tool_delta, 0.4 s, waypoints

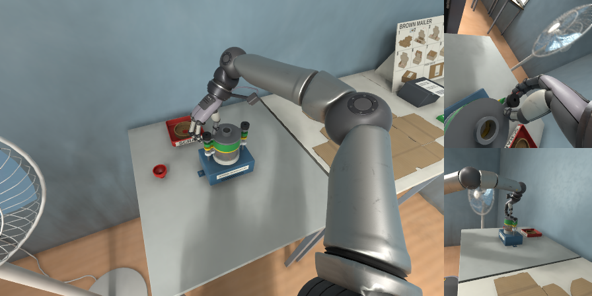R -43 410 422, 1 100 1, -83 1 -56, 33, tips 13 16 104, 20 62 105, 5 62 105, -8 34 55. Base. Head -22 48. Camera 580, 0 74 67, 100 0 0

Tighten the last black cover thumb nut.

R501502500499500436501t500500500i500500500m500501500r500500500 B500500500 E501500
